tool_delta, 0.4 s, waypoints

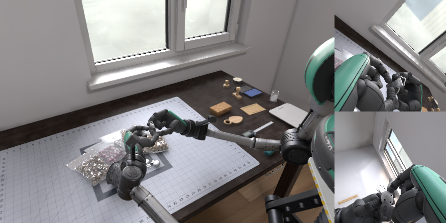R -49 443 554, -63 -7 -78, -56 -65 51, 12, tips 15 29 124, 15 67 125, 6 45 62, -10 43 56, -22 42 50. L -55 443 549, 61 15 78, 78 0 -62, 2, tips 17 -34 106, 19 -58 108, 6 -44 69, -10 -41 61, -22 -40 55. Camera 679, -1 56 83, 100 1 0

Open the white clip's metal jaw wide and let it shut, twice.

R500501498500500500488t501515496i502484495m500500500r500499500l500500501 L500499489504471500498t500497499i500504498m500500500r500500501l500500500
